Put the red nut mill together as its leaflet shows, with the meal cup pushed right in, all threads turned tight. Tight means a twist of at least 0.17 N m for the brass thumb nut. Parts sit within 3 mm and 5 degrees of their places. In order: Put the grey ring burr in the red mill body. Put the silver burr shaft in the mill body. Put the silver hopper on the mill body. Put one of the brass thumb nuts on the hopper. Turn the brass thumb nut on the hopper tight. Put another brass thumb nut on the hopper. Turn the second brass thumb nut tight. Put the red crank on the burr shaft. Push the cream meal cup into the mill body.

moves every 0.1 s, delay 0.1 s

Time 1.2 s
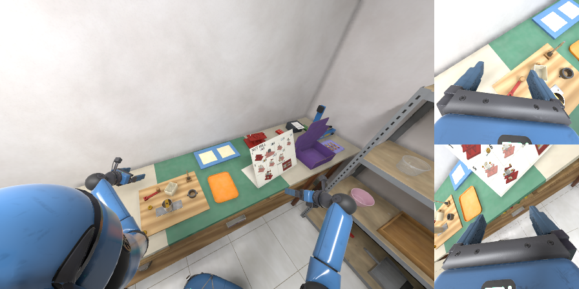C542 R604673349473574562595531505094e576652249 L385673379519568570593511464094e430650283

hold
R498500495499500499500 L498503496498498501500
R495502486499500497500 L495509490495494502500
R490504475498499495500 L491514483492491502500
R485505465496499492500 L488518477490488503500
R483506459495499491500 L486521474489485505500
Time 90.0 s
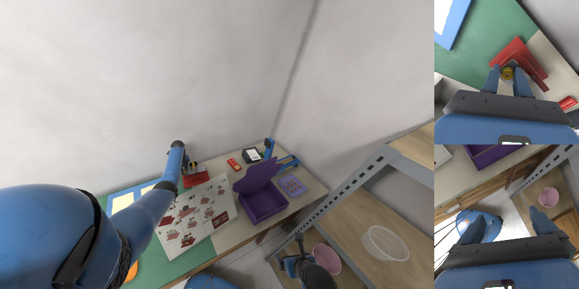C542 R577683282513591539598482508094e546647185 L447700401500600500559500581032e452630323

hold
hold
hold
L500500500500477500500
L500500500500454500500
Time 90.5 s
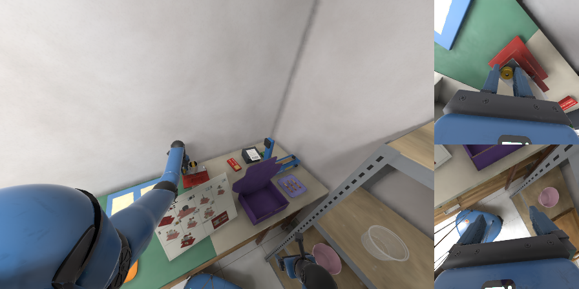C542 R577683282513591539598483508094e546647185 L447700401500600500555500583032e452630323

L500499500500447500500
L500499500500446500500
L500500499500446500500
L500500499500446500500
L500500500500446500500
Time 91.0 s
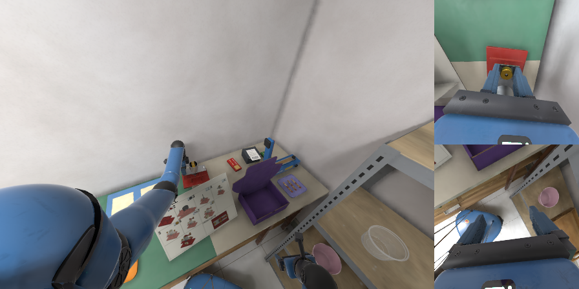C542 R577683282513591539598483508094e546647185 L447700401500600500459500591032e452630322

L500499500500446500500
L500499500500446500500
L500500500500446500500
L500500500500446500500
L500499500500446500500
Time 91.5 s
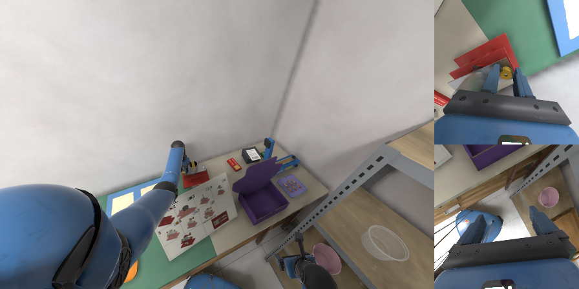C542 R577683282513591539598482508094e546647185 L447700401500600500401500511032e452630322

L500499500500446500500
L500500500500446500500
L500500500500446500500
L500500500500446500500
L500500499500446500500
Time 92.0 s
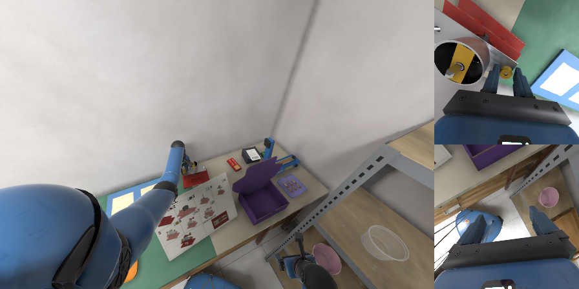C542 R577683282513591539598482508094e546647185 L447700402500600500439500421032e452630323

L500500499500446500500
L500499500500447500500
L500499500501446500500
L500500500500446500500
L500500500500446500500
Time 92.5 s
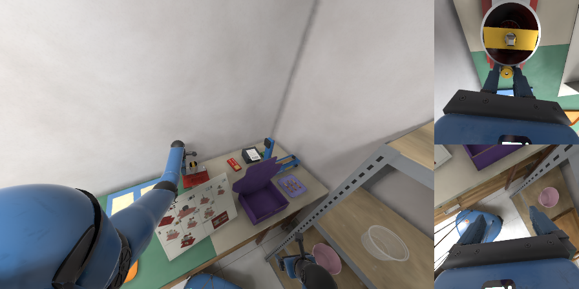C542 R577683282513591539598482508094e546647185 L447700401500600500536500407032e452630322

L500499500500446500500
L500500499500450500481
L500500500500467500500
L500500500500485500500
hold
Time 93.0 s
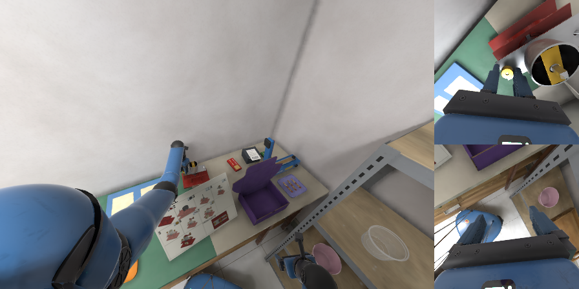C542 R577683282513591539598483508094e546647185 L447700401500600500593500462028e452630322

hold
hold
hold
L500499500501522500500
L500499500501545500500
L500499500500554500500
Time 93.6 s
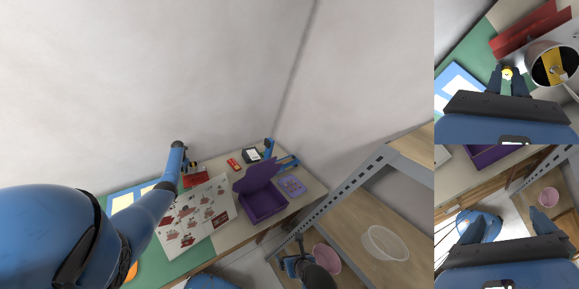C542 R577683282513591539598483508094e546647185 L447700401500600500582500443023e452630322

L500499500500554500500
L500499500500554500500
L500499500500554500500
L500499499500554500500
L500499499501554500500
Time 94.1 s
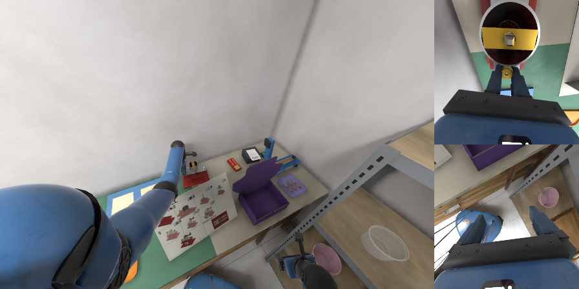C542 R577683282513591539598482508094e546647185 L447700401500600500494500400023e452630322

L500499499501554500500
L500499499500554500500
L500499499500554500500
L500499498500554500500
L500499498500554500500
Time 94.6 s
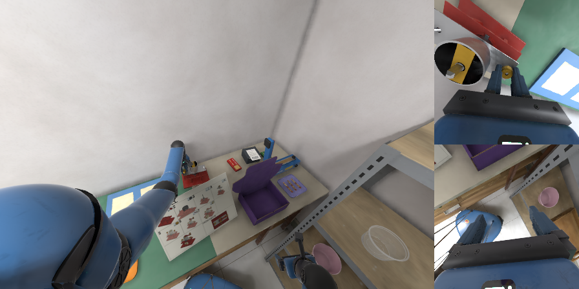C542 R577683282513591539598483508094e546647185 L447700402500600500412500453023e452630322

L500499498500554500500
L499499498500554500500
L499499498500554500500
L499499498500554500500
L499499498500554500500
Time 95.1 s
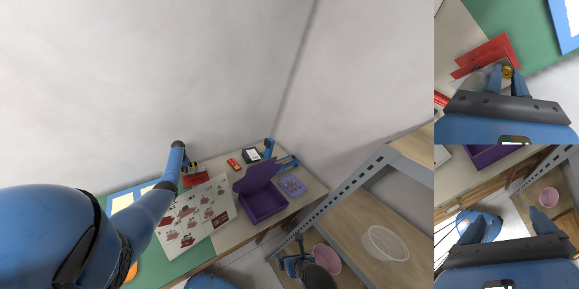C542 R577683282513591539598483508094e546647185 L447700401500600500414500552023e452630322

L499499498500554500500
L498499498500554500500
L498499499500554500500
L498499499500554500500
L498499499500554500500
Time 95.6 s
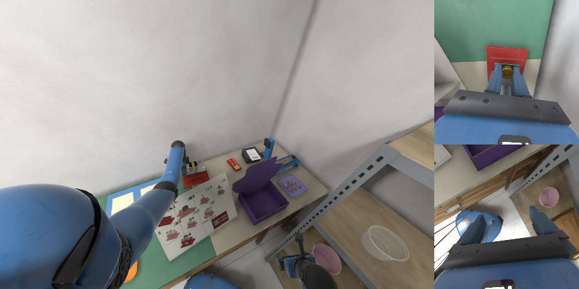C542 R577683282513591539598483508094e546647185 L447700401500600500500500600023e452630322

L498499499500551500510
L498499499500533500509
L498499500500514500500
L498499500500504500500
hold
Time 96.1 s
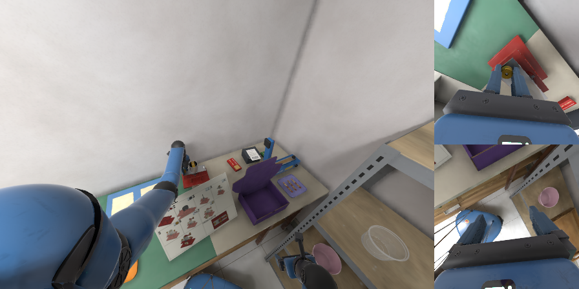C542 R577683282513591539598483508094e546647185 L447700401500600500559500581033e452630323

hold
hold
hold
hold
hold
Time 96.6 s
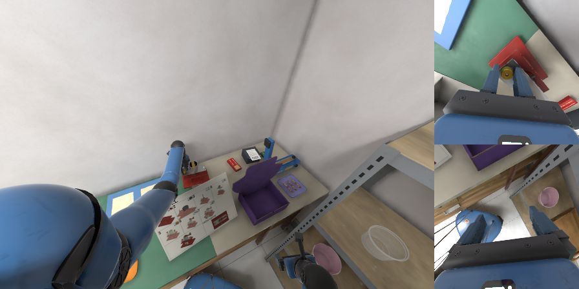C542 R577683282513591539598483508094e546647185 L447700401500600500559500581032e452630323

hold
L500499499500478500500
L500499500500455500500
L500500500500446500500
L500500500500446500500
L500500500500446500500
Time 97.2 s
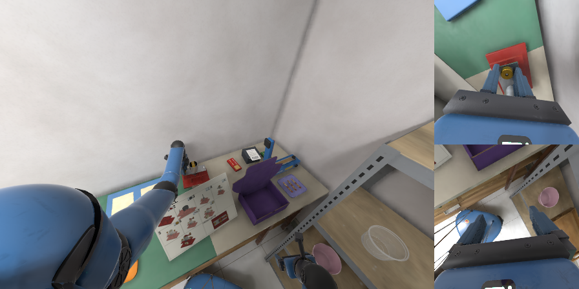C542 R577683282513591539598482508094e546647185 L447700401500600500498500600032e452630322

L500499500500446500500
L500499500500446500500
L500500500500446500500
L500500500500446500500
L500499500500446500500
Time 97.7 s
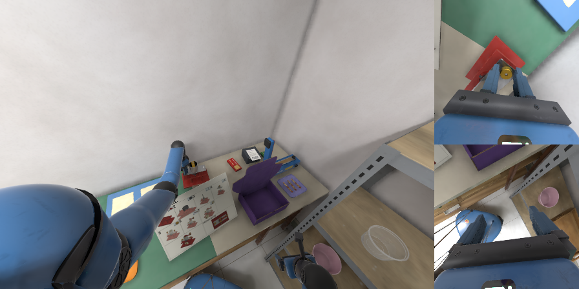C542 R577683282513591539598482508094e546647185 L447700401500600500413500550032e452630322

L500499500500446500500
L500500499500446500500
L500500499500446500500
L500500500500446499500
L500499500500446499500
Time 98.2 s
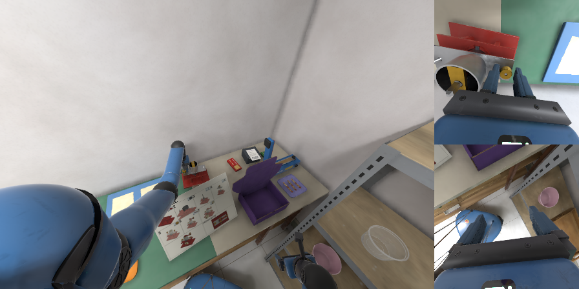C542 R577683282513591539598482508094e546647185 L447700401500600500412500452032e452630322

L500499500500446500500
L500500500500446500500
L500500500500447500500
L500500500500446500500
L500500500500446500500
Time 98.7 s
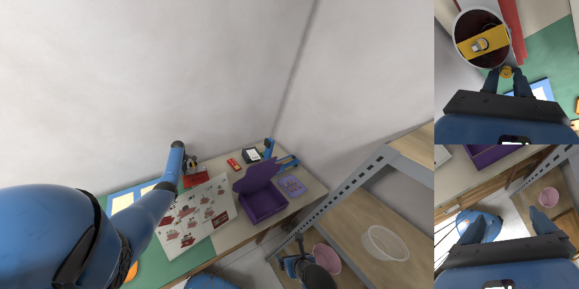C542 R577683282513591539598482508094e546647185 L447700401500600500496500400032e452630322

L500500500500446500500
L500499500500446500500
L500499500500446500500
L500500500500450500481
L500500499500467500500
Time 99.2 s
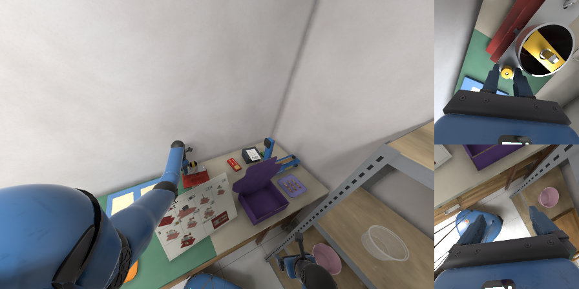C542 R577683282513591539598482508094e546647185 L447700401500600500577500437032e452630322

L500500499500485500500
L500500500500495500500
hold
hold
hold
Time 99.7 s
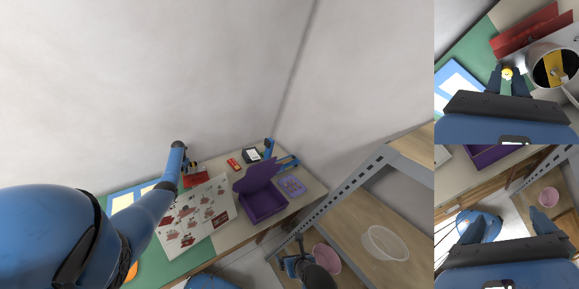C542 R577683282513591539598483508094e546647185 L447700401500600500593500464024e452630322

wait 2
L500499500500523500500
L500499500500546500500
L500499500501554500500
L500499500501554500500
L500499500500554500500
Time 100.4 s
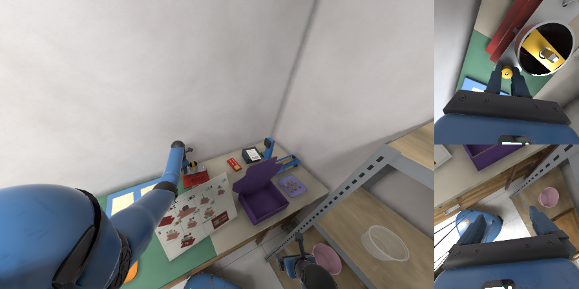C542 R577683282513591539598482508094e546647185 L447700401500600500553500415024e452630322

L500499500500554500500
L500499500500554500500
L500499499500554500500
L500499499500554500500
L500499499500554500500
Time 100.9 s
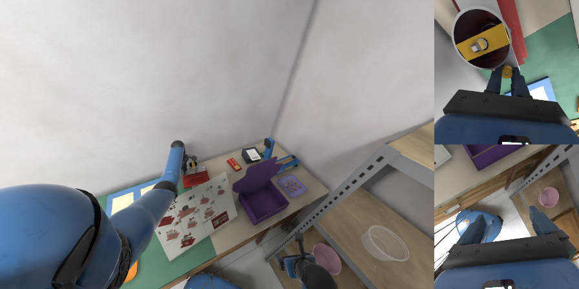C542 R577683282513591539598482508094e546647185 L447700401500600500455500411024e452630322

L500499498500554500500
L500499498500554500500
L500499498500554500500
L500499498500554500500
L499499498500554500500
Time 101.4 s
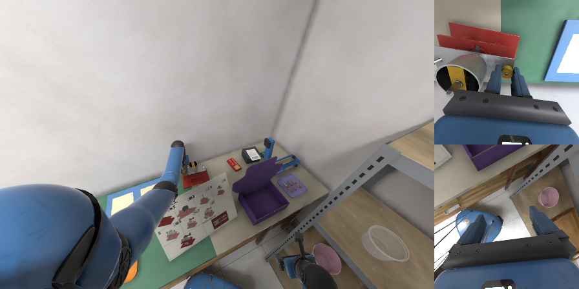C542 R577683282513591539598483508094e546647185 L447700401500600500400500493024e452630322

L499499498500554500500
L499499498500554500500
L499499498500554500500
L498498498500554500500
L498498498500554500500
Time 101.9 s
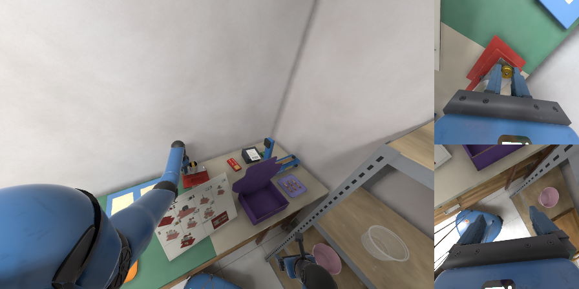C542 R577683282513591539598483508094e546647185 L447700401500600500434500575024e452630322

L498498498500554500500
L498498499500554500500
L498498499500554500500
L498498499500551500510
L498498499500533500508
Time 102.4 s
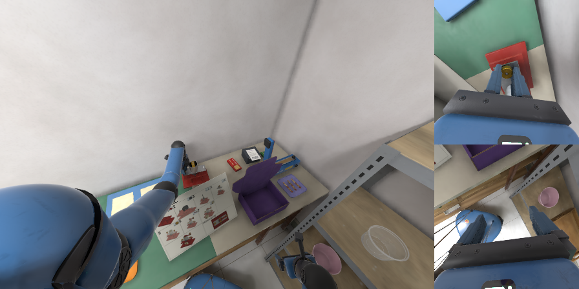C542 R577683282513591539598483508094e546647185 L447700401500600500540500592024e452630322

L498498500500514500500
L498499500500504500500
hold
hold
hold
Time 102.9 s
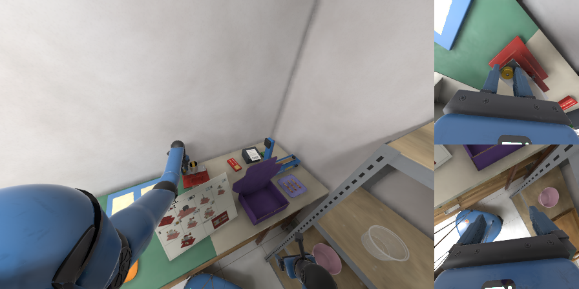C542 R577683282513591539598482508094e546647185 L447700402500600500559500581032e452630323

hold
hold
hold
L500499499500478500500
L500499500500457500500
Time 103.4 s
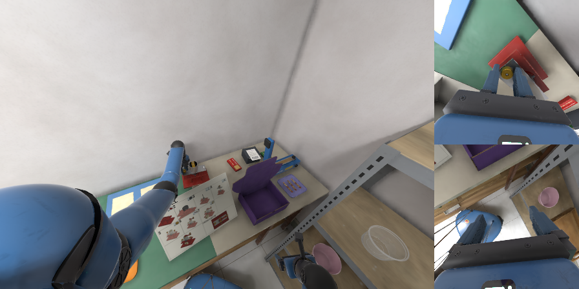C542 R577683282513591539598483508094e546647185 L447700401500600500555500583032e452630322

L500500500500449500500
L500500500500448500500
L500500500500448500500
L500499500500448500500
L500499500500448500500
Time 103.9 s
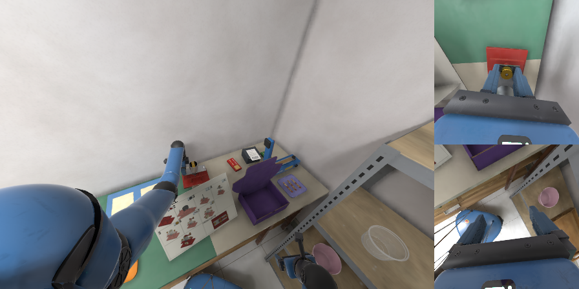C542 R577683282513591539598483508094e546647185 L447700401500600500462500593032e452630322

L500500499500449500500
L500500499500449500500
L500500500500448500500
L500499500500448500500
L500499500500448500500
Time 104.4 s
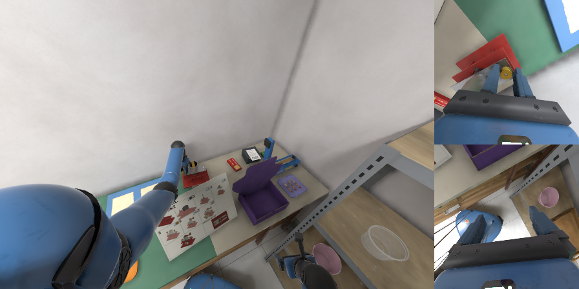C542 R577683282513591539598482508094e546647185 L447700401500600500402500520032e452630322

L500500500500448499500
L500500500500448499500
L500499500500449500500
L500499500500449500500
L500500500500448500500
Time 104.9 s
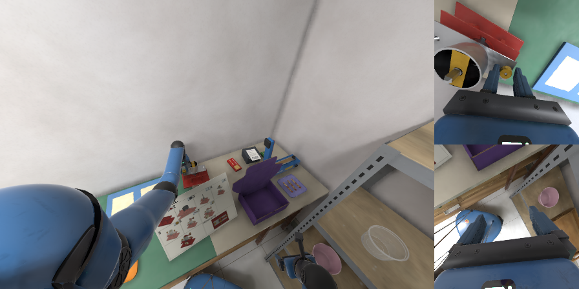C542 R577683282513591539598482508094e546647185 L447700401500600500423500437032e452630322

L500500500500448500500
L500500500500448500500
L500500500500448500500
L500499500500449500500
L500499500500452500481
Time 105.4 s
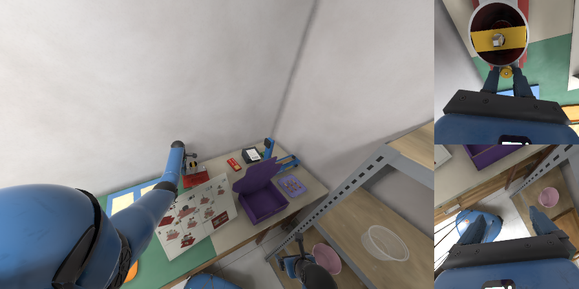C542 R577683282513591539598483508094e546647185 L447700401500600500520500402032e452630322

L500500499500468500500
L500500499500485500500
hold
hold
hold
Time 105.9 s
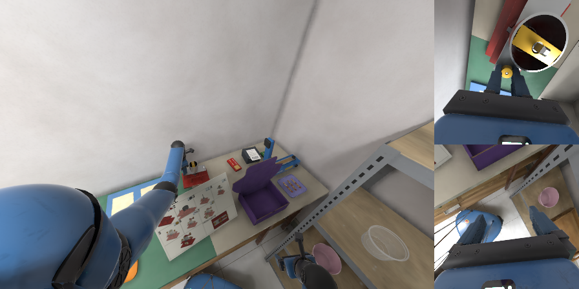C542 R577683282513591539598482508094e546647185 L447700401500600500557500418024e452630322

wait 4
L501499500
hold
hold
L501499500500522500500
L501499500500544500500
L501499499500552500500
L501499499500552500500
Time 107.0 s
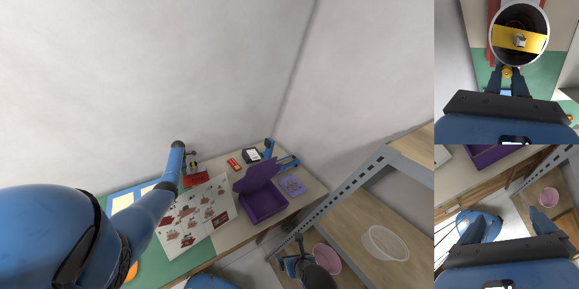C542 R577683282513591539598482508094e546647185 L447700401500600500508500400024e452630322

L501499499500552500500
L501499499500553500500
L501499498500553500500
L501499498500552500500
L501499498500552500500
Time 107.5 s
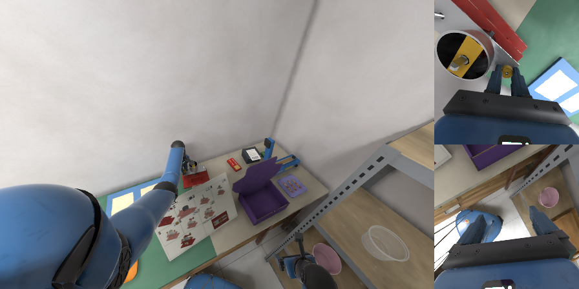C542 R577683282513591539598482508094e546647185 L447700401500600501422500438024e452630322

L501499498500553500500
L500499497499553500500
L500499497499553500500
L500499497499553500500
L500499497500552500500
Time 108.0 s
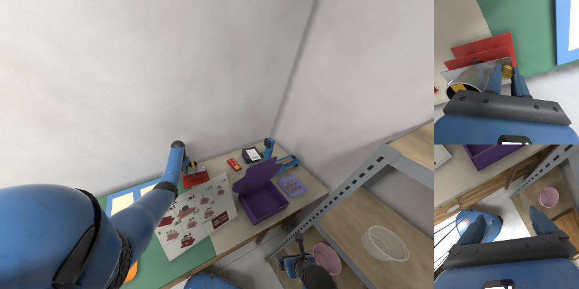C542 R577683282513591539598483508094e546647185 L447700401500600501405500532024e452630322

L499499497500552500500
L499499497500553501500
L499499498500552501500
L499499498500552501500
L498499498500553501500
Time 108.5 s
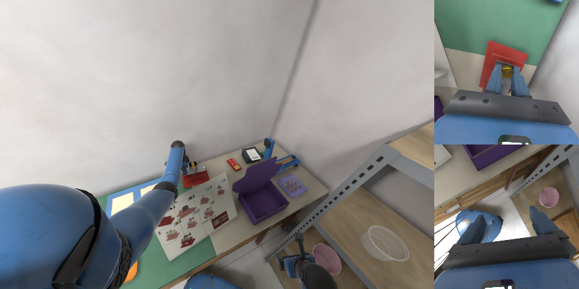C542 R577683282513591539598483508094e546647185 L447700401501600501474500597024e452630322

L498499498500551501500
L499499499500538500500
L500499499500524500500
L500499498500513500500
L501499498500507500500
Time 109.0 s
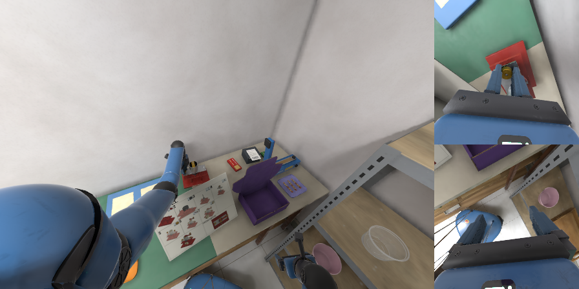C542 R577683282513591539598482508094e546647185 L447700401500600501533499594024e452630322

hold
hold
L500499498500502500510
L501499498500502500509
hold
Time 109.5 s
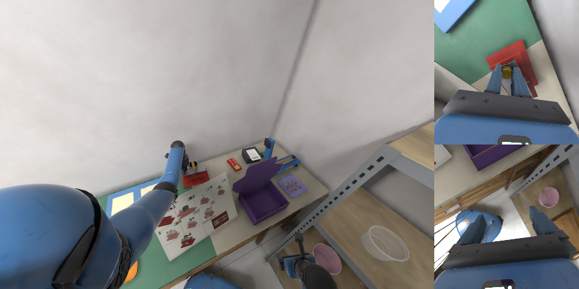C542 R577683282513591539598482508094e546647185 L447700401500600501535499594023e452630322

hold
hold
hold
L499498501
L499492501
